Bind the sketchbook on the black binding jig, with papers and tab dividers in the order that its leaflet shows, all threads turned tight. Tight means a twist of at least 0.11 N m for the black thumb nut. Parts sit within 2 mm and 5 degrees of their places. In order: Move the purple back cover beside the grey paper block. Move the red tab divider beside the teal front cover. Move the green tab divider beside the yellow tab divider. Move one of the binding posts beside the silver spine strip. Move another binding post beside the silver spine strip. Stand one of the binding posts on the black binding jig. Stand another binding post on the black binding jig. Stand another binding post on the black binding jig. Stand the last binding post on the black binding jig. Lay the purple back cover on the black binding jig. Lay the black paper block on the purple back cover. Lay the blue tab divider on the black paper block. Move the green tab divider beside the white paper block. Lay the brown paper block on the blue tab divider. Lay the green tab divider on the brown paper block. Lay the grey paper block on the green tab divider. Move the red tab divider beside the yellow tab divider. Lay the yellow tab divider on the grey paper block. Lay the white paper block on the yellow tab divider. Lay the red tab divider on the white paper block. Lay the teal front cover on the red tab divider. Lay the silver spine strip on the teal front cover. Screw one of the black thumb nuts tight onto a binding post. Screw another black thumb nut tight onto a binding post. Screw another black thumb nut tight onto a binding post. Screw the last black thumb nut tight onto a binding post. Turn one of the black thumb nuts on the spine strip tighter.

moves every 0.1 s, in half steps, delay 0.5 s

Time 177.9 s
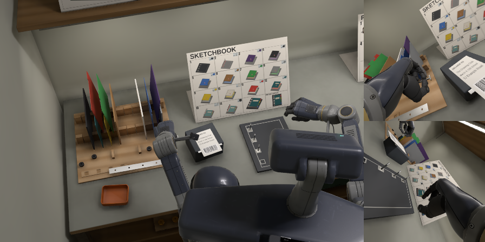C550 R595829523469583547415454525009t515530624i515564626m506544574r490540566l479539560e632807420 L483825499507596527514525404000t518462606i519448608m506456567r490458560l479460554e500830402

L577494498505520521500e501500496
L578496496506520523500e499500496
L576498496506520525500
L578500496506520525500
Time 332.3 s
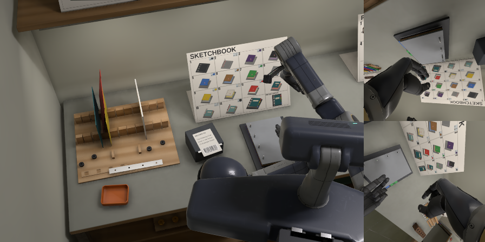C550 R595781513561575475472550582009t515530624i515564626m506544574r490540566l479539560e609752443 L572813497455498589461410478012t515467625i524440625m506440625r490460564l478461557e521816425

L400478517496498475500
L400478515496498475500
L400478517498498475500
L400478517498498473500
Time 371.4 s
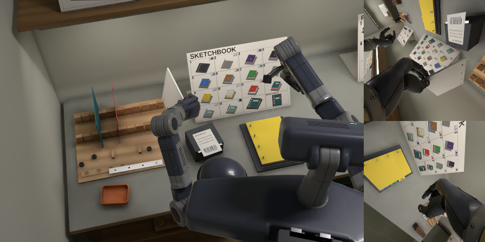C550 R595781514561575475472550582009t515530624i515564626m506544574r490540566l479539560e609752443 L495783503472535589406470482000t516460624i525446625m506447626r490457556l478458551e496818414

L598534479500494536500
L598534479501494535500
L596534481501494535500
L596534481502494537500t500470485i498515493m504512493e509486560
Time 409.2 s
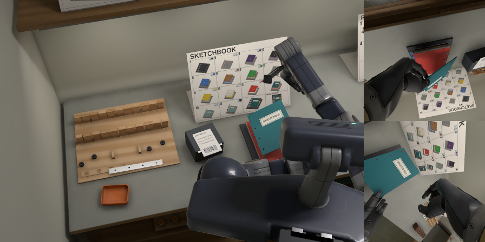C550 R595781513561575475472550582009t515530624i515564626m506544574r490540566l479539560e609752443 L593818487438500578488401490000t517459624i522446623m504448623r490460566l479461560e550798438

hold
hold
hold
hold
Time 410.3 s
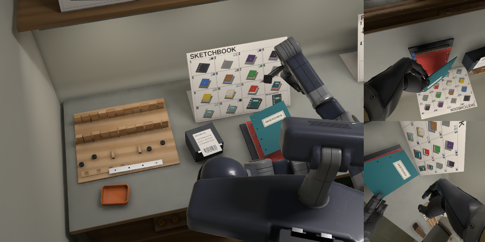C550 R595781513561575475472550582009t515530624i515564626m506544574r490540566l479539560e609752443 L593819487437500578489401491000t518459624i522446623m504448623r490460566l479461560e551798438

L498522500503498505500
L498524500505498505500
L498524500505498505500
L498520500503498505500
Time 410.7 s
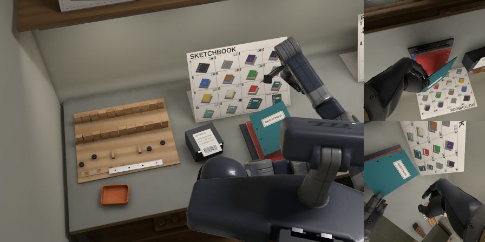C550 R595781513561575475472550582009t515530624i515564626m506544574r490540566l479539560e609752443 L593820487437498578490401490000t518459624i522446623m504448623r490460566l479461560e551798437

L498514500504498503500
L500506498
L500502498
hold
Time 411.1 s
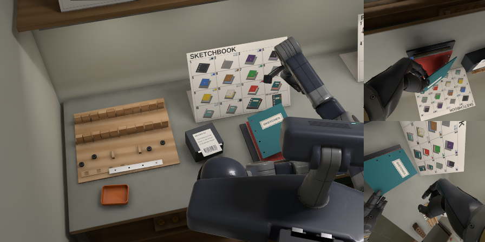C550 R595781513561575475472550582009t515530624i515564626m506544574r490540566l479539560e609752443 L593825487436493576494401486000t518459624i522446623m504448623r490460566l479461560e553798436

hold
L498498498
hold
hold
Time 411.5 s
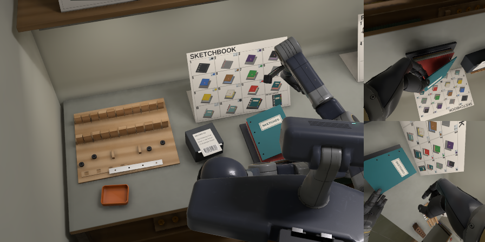C550 R595781513561575475472550582009t515530624i515564626m506544574r490540566l479539560e609752443 L593828488435491576495401485000t518459624i522446623m504448623r490460566l479461560e554798435

L500502498
L503504496
L503502496502498500500
L500500498
L498502498500500500500
L498506498
L498508498
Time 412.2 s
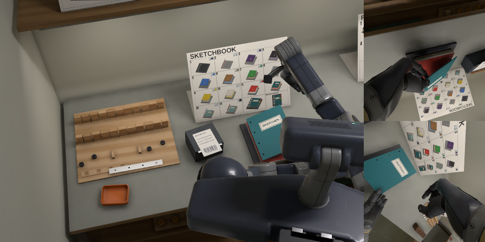C550 R595781513561575475472550582009t515530624i515564626m506544574r490540566l479539560e609752443 L593828487435492576495401485000t518459624i522446623m504448623r490460566l479461560e554798435

L500508498
L500508498
L498506498
L498504498
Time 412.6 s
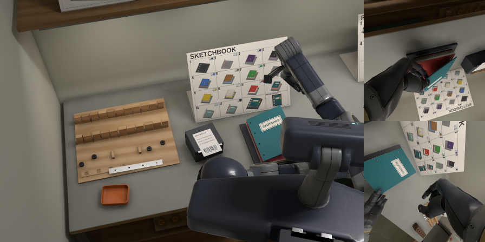C550 R595781513561575475472550582009t515530624i515564626m506544574r490540566l479539560e609752443 L593829487435491575495401485000t518459624i522446623m504448623r490460566l479461560e554798434

hold
hold
hold
hold
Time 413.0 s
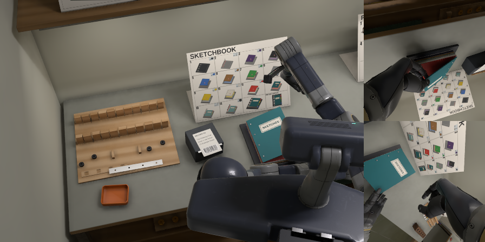C550 R595781513561575475472550582009t515530624i515564626m506544574r490540566l479539560e609752443 L593831487435491575496401485000t518459624i522446623m504448623r490460566l479461560e555798434

Lt501489496i499506497m500500501
Lt500501500i500501500m500501500
Lt500502500i500499500m500499500
Lt500503500i500498500m500498499
Lt500503500i500496500m499496500
Lt499508500i501492501m500493501
Li501491501m501492501
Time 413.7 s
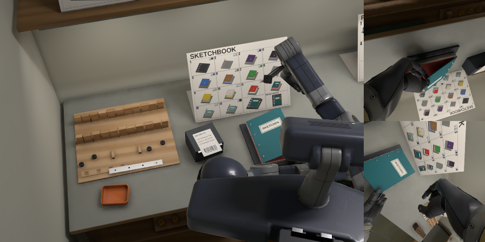C550 R595781513561575475472550582009t515530624i515564626m506544574r490540566l479539560e609752443 L593831487435491575495401485000t517459624i521445623m504447624r490460566l479461560e555798434

Lt498506500i502492501m502493501
Li501497501m501495501
Li501501501m501496501
Lm502496501
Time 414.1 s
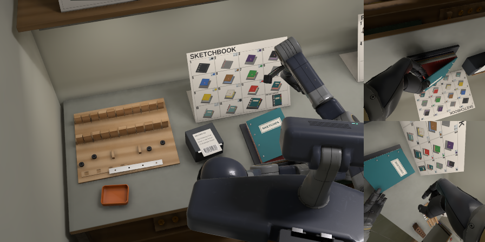C550 R595781513561575475472550582009t515530624i515564626m506544574r490540566l479539560e609752443 L593831487435491575496401485005t517463624i521442623m503444623r490460566l479461560e555798434

hold
L499500504t500501500i500501500m502497501
L502500514500504502500m502497501
L513500520500510502500m502497501
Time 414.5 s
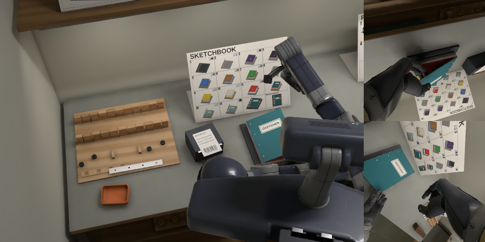C550 R595781513561575475472550582009t515530624i515564626m506544574r490540566l479539560e609752443 L594831487435491575495401485019t516470624i523433625m504437625r490460566l479461560e555798434

L531500519500516500500
L543490513500520500500i500501500m500501500
L538474504500518500500m499502499
L525456496500512500500
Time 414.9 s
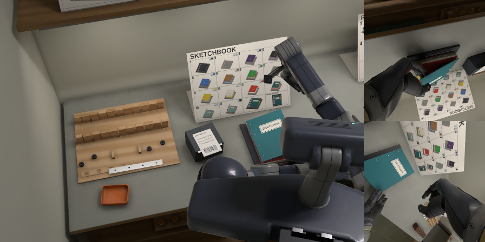C550 R595781513561575475472550582009t515530624i515564626m506544574r490540566l479539560e609752443 L594831488435492576495401485020t515470624i524435625m506436625r490460566l479461560e555798434

L509440491500506500500m499501500
L502440490
L497454491
L499472494
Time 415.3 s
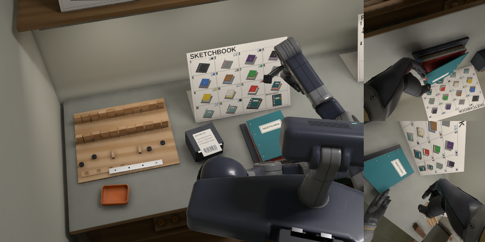C550 R595781514561575475472550582009t515530624i515564626m506544574r490540566l479539560e609752443 L601830492444491583494401486021t515471624i524435625m508434626r490460566l479461560e558795434

hold
hold
hold
L498498498t500501501i500498501m500501499
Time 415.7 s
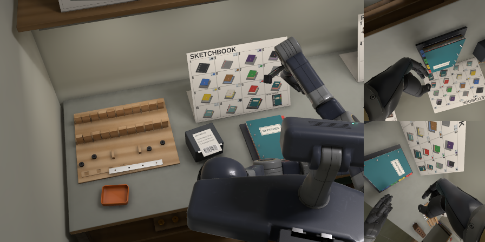C550 R595781513561575475472550582009t515530624i515564626m506544574r490540566l479539560e609752443 L604819491448492585493401486020t515471624i524436625m506435626r490460566l479461560e557794437

Lt499510502i499487502m499508494
Lt500524502i498473502m499519477
Lt500533499i495468499m499520461
Lt501530498i495473497m501511459
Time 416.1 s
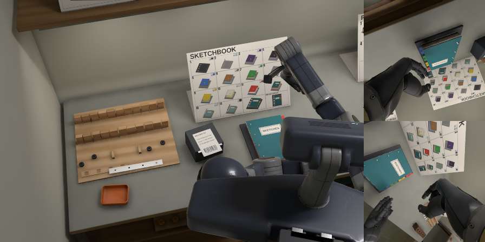C550 R595781513561575475472550582009t515530624i515564626m506544574r490540566l479539560e609752443 L604816491448492585493401486020t515471624i524436625m506435626r490460566l479461560e557794437

Lt500520497i494484496m501503476
Lm501501491
Lm500500496
hold
Lm500499497
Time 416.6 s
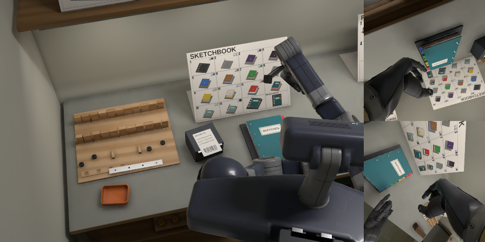C550 R595781513561575475472550582009t515530624i515564626m506544574r490540566l479539560e609752443 L604816491448492585493401486051t515498626i520406627m506457594r490460566l479461560e557794437

hold
hold
hold
hold
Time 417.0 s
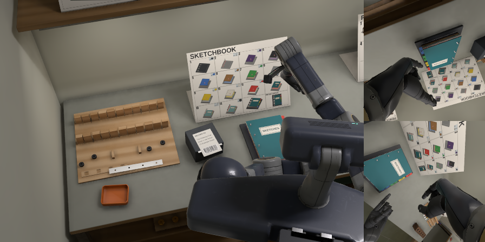C550 R595781513561575475472550582009t515530624i515564626m506544574r490540566l479539560e609752443 L604816491448492585493401486071t515512623i516395624m506457576r490460566l479461560e557794437

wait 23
L484498499503496496500t500492501i499509501
L465498501504492490500t500485501i499517499
L442498505505486483500t500485499i500516496
R498500498 L422498506507480479500t500489494i500514487
R498506498503496505500 L410498508508476477500t500489488i501512485
R500512498507490509500 L408498508508474475500t501489484i501511488
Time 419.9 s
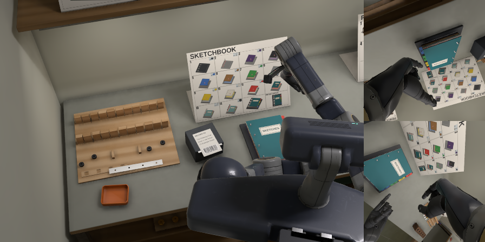C550 R595781513561575475472550582009t515530624i515564626m506544574r490540566l479539560e609752443 L603816491447491584492401485068t515510624i515397624m506457574r490460566l479461560e556794437

R504522501512484516500 L408498508510474473500t501489488i501509495
R504528503515480521500 L410496506510474473500t501494493i501502498e434526494
R504530501515478523500 L410496506510474475500t500497498i500503500
R502532502515478523500 L408496508508476475500t500498499i500501499
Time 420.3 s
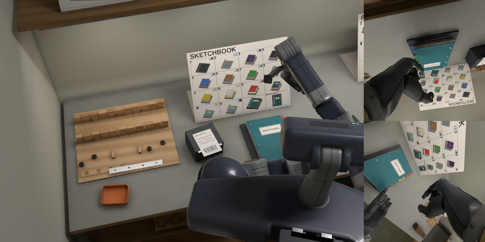C550 R595782514560576476470549582009t515530624i515564626m506544574r490540566l479539560e611753443 L586816492435497576480404479039t515492619i515420613m506457574r490460566l479461560e543801439

R502534502515478523500 L406496507508476475500t500496499i501505499m500500499r500500499l500500499
R504534503515476523500 L408496508508474475500t500498500i500501500m500499500r500500501l500499500
R504536503517476523500 L408498508510474475500t500497499i500504499m500500499r500500499l500500499
R504538503517478523500 L410498508510476475500t501492498i501508497m500500497r500500497l500500498
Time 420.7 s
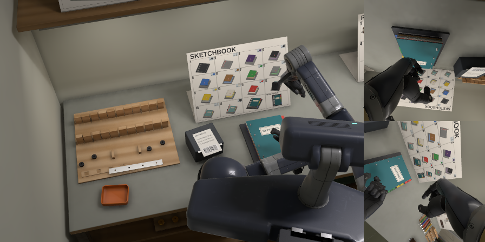C550 R595788515551586493452535580009t515530624i515564626m506544574r490540566l479539560e621766441 L566816494422507562466412467025t516482607i517427607m506457574r490460566l479461560e529808437

R504540503515478523500 L414498505508476475500t501499500i500499500m500500501r500500501l501500500
R505542505515478523500 L417498503508476475500t500501501i499496502r500500501l500500501
R505544505517478523500 L421500502508476477500m500500502
R504546503517476523500 L425502500508476477500
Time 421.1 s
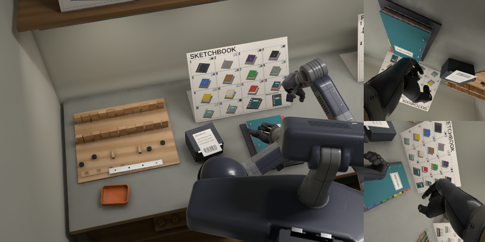C550 R595796517535593511434516573009t515530624i515564626m506544574r490540566l479539560e630779436 L545816495414521547456422455020t516478606i517430607m506456574r490460566l479461559e517814430

R504548503515476523500 L428504497510476475500
R505550505515478523500 L428504495510476473500
R505552505517478523500 L430504495508476475500
R505554505517478523500 L432506493508476475500
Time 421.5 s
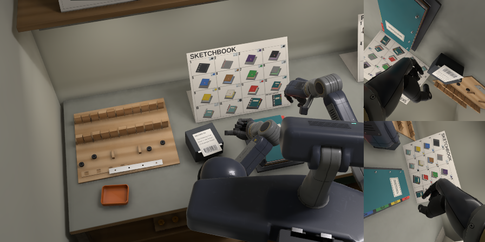C550 R595805519515595527421495562009t515530624i515564626m506544574r490540566l479539560e635791427 L526817496412535533452434442019t517477606i517429608m506456574r490460566l479461559e511817422

R505554505515478523500 L435508492508474473500
R505552505515478521500 L436508492508474473500
R503542505513482518500 L438506492508476475500
R502526502510488514500 L439508490508476475500
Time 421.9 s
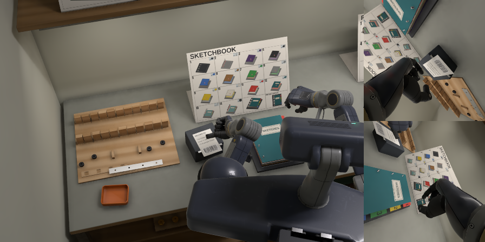C550 R595817521493592539414475545009t515530624i515564626m506544574r490540566l479539560e636799420 L510819495416551520452448429020t516477606i517429608m506456574r490460566l478461560e509820415

R500512500 L437510488510476475500
R498502498502498500500 L437508488510476475500
L437508488508476475500
L437508490508476473500
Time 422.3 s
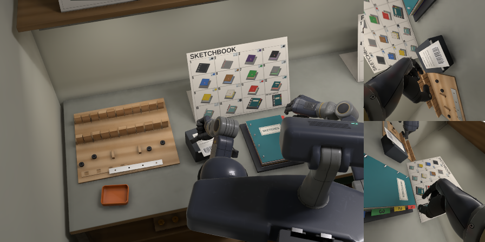C550 R595828523473585545414457529009t515530624i515564626m506544574r490540566l479539560e634801419 L496821494425566508458462418020t516477606i517429608m506456574r490460566l478461560e508821410

L437510490508476473500
L437510488508476475500
L435508488510474475500
L435508488510474475500
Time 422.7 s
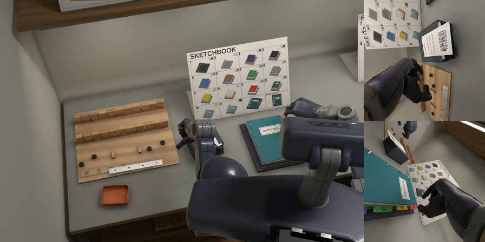C550 R595829523469583547415454525009t515530624i515564626m506544574r490540566l479539560e634801419 L483824491439579500468475409020t516477606i517429608m506456574r490460566l478461560e507821408

L437508488508476475500
L437510488508476473500
L437510488508476473500
L437510486510476475500e474492508
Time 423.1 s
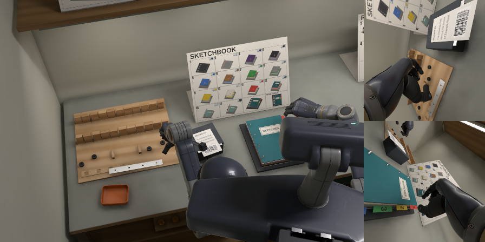C550 R595829523470583547415454525009t515530624i515564626m506544574r490540566l479539560e634801419 L469827489457590496482487403020t516477606i517429608m506456574r490460566l478461560e505821409

L435510486510476475500
L437512486508476475500
L449526488507480479500
L463540492506484485500
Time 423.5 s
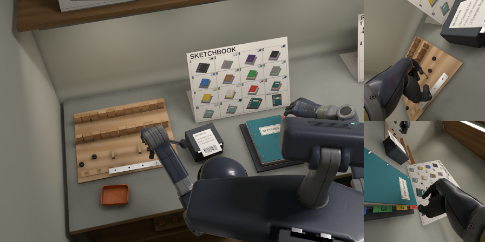C550 R595829523470583547415455525009t515530624i515564626m506544574r490540566l479539560e634801419 L456830487478597495499495400020t516477606i517429608m506456574r490460566l478461560e501819412

L481542495
L495534495500498498500
R503498496 L503520496
hold
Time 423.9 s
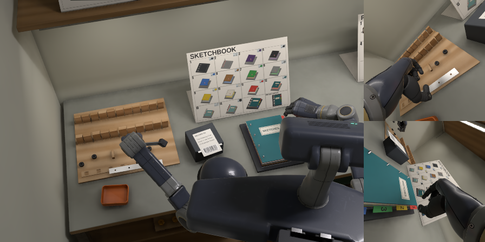C550 R595829523470583547415455525009t515530624i515564626m506544574r490540566l479539560e634801419 L443834485497600499516499401020t516477606i517429608m506456574r490460566l478461560e496818414

hold
hold
L500498498
hold
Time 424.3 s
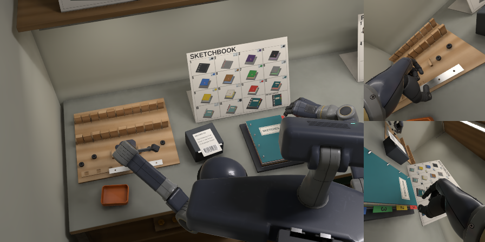C550 R595829523470583547415455525009t515530624i515564626m506544574r490540566l479539560e634801419 L440841484501600500519500402020t516477606i517429608m506456574r490460566l478461560e497818412

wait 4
L502496498
hold
hold
hold
L503508496
L505518495
L503524492
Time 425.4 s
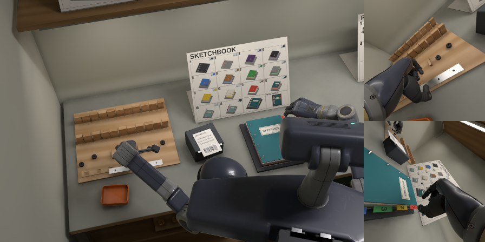C550 R595829523470583547415455525009t515530624i515564626m506544574r490540566l479539560e634801419 L440841484500600500519500402020t516477606i517429608m506456574r490460566l478461560e497818412

L503528494
L503528496
L502526498
L500522498
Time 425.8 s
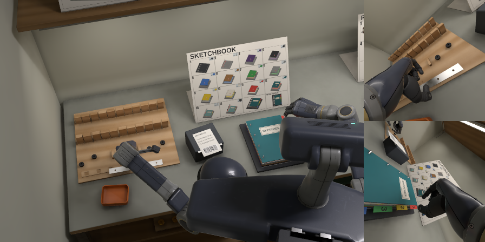C550 R595829523470583547415455525009t515530624i515564626m506544574r490540566l479539560e634801419 L441843484500600500519500402020t516477606i517429608m506456574r490460566l478461560e498818412

L501518496
L501510496
hold
L502500498
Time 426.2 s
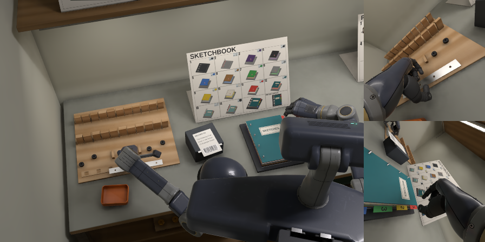C550 R595829523470583547415455525009t515530624i515564626m506544574r490540566l479539560e634801419 L441850484500600500519500402020t516477606i517429608m506456574r490460566l478461560e499819410

hold
Lt501496500i501504500
Lt501495500i501505500
hold
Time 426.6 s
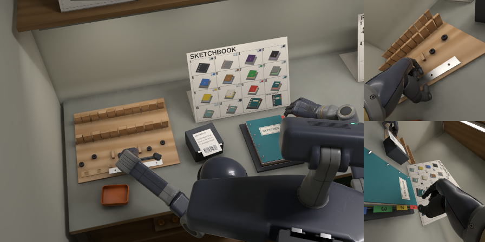C550 R595829523470583547415455525009t515530624i515564626m506544574r490540566l479539560e634801419 L441852484500600500519500402020t516477606i517429608m506456574r490460566l478461560e500819410

Li500505500
Li500504501
Lt500498500i500504501
Lt500499500i500499500
Lt500500499i500502499
Lt500498498i501503498m500500497r500500497l501500497
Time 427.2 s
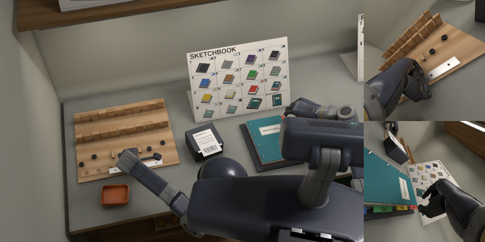C550 R595829523470583547415455525009t515530624i515564626m506544574r490540566l479539560e634801419 L441853484500600500519500402013t517473606i518433607m506456574r490460566l478461560e500820410

L500498498t500498499
Lt500497499i500504499m500500497r500500497
Li500504499m500500497r500500497l501500497
Lm500500497
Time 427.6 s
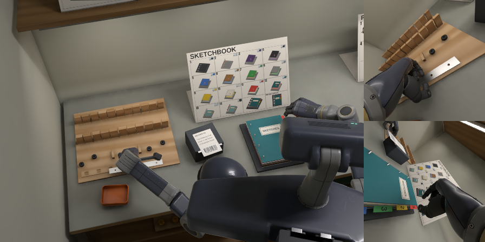C550 R595829523470583547415455525009t515530624i515564626m506544574r490540566l479539560e634801419 L441852484500600500519500402011t517472606i518436607m506457574r490460566l478461560e500820410

Lm500500497r500500497
Lm500500497l500499498
L500500498
Lm500500497r500499498
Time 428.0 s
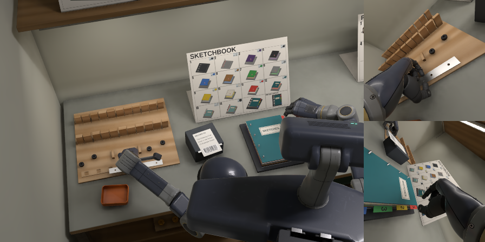C550 R595829523470583547415455525009t515530624i515564626m506544574r490540566l479539560e634801419 L441852484500600500519500402009t517471606i518437607m506456570r490460562l479461556e500820410

hold
Lt500498499m500499498l500499499
hold
Lm500499500r499498499
L500492498
L500484498
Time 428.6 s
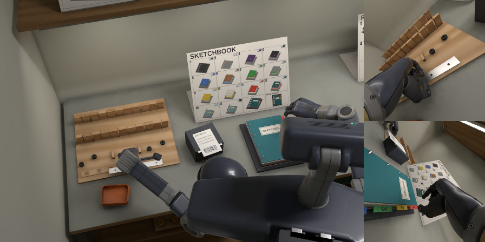C550 R595829523470583547415455525009t515530624i515564626m506544574r490540566l479539560e634801419 L441852484500600500519500402009t518471606i518437607m506456565r491460558l479460553e500819410

L500476498
L502468498
L502450498
L504436499
L510428502500504500500
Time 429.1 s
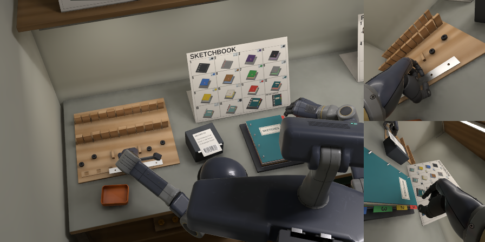C550 R595829523470583547415455525009t515530624i515564626m506544574r490540566l479539560e634801419 L441852483500600500519500402010t518470606i518437607m506455564r490458557l479459552e500819410

L521430505500508500500
L546442515498516498500
L571458523498526498500
L587470528498534498500
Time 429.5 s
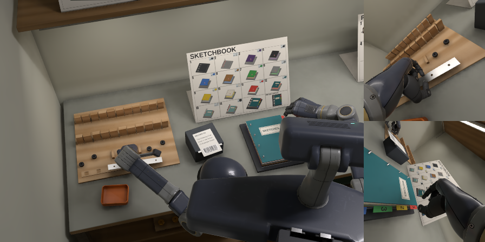C550 R595829523470583547415455525009t515530624i515564626m506544574r490540566l479539560e634801419 L441843483500600500519500402010t518470606i518437607m506455564r490458557l479459552e498818412

L592478531497536495500
L592482531497536495500
L592482531499536496500
L594482531499536496500
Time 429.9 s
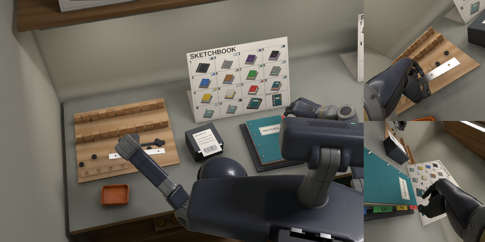C550 R595829523470583547415455525009t515530624i515564626m506544574r490540566l479539560e634801419 L448830486501600499510499401010t518470606i518437607m506455564r490458557l479459552e496817416

L594482531499534496500
L592482531499534496500
L592482531499536496500
L593480525499536496500
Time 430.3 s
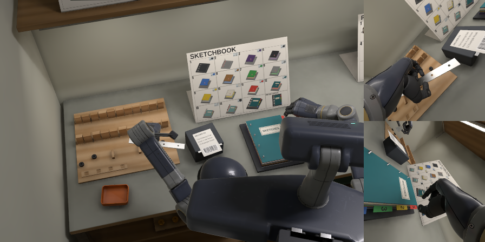C550 R595829523470583547415455525009t515530624i515564626m506544574r490540566l479539560e634801419 L469825493503600497483497402010t518470606i518437607m506455564r490458557l479459552e497816419

L596476519498534498500
L595474511498534498500
L596476505499534496500
L595488503499534496500
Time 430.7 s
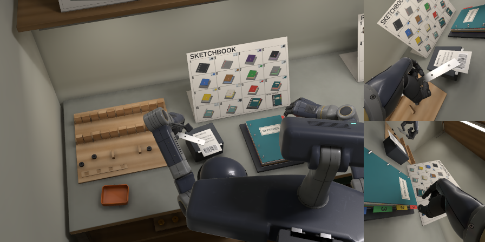C550 R595829523470583547415455525009t515530624i515564626m506544574r490540566l479539560e634801419 L489822500504600494457497410010t518470606i518437607m506455564r490458557l479459552e498814425

L591502500499532496500
L587512500499530496500
L585518499499530496500
L583520499498530498500
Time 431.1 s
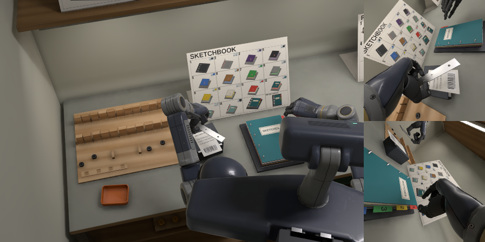C550 R595829523470583547415455525009t515530624i515564626m506544574r490540566l479539560e634801419 L510817504504600492435496424010t518470606i518437607m506455564r490458557l479459552e500811432

L583522501498530498500
L583522501499530496500
L583522499499528496500
L581522499498528498500
